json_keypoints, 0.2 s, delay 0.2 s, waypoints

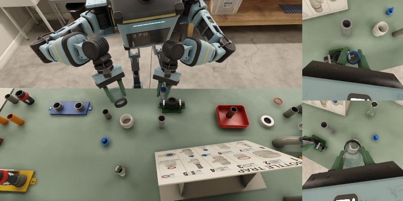R 570 -202 188, 46 14 -88, 45 -89 9, 48. L 561 -9 122, 44 -30 -85, -56 -83 0, 29. Base. Camera 963 -100 738, -53 5 -85, 17 98 -5
{"right": {"points": [514.9, -219.8, 292.9, 554.3, -172.1, 184.6, 584.9, -232.8, 190.5]}, "left": {"points": [507.7, 27.1, 223.6, 546.8, -29.1, 122.0, 574.4, 11.3, 122.1]}, "base": [0.0, 0.0, 0.000]}

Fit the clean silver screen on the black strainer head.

{"right": {"points": [514.9, -220.4, 293.3, 556.6, -177.7, 185.4, 582.2, -228.3, 190.3]}, "left": {"points": [508.1, 26.2, 223.3, 549.4, -27.7, 122.0, 573.4, 8.0, 121.9]}, "base": [-26.0, 33.9, 0.058]}
